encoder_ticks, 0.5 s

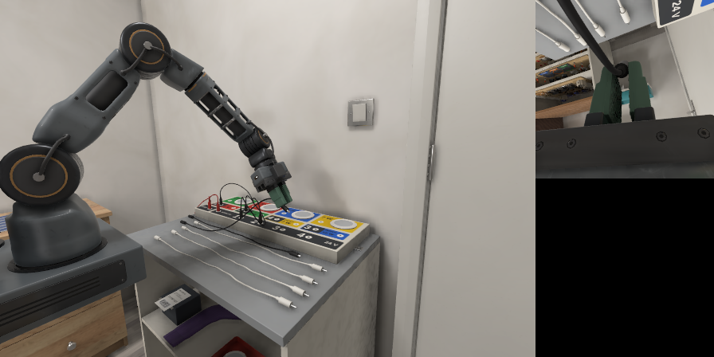R joints 16 33 101 -46 45 -63, 511 -230 951, 1 -53 -85, 98 -15 10, 12. Torso joints 512. Base. Camera -15 -639 1140, 74 65 -18, 66 -75 -3
2231,2424,3199,1527,2564,1331,12,512,0,0,2048

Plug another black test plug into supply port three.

2276,2445,3106,1889,2562,1092,0,512,0,0,2048
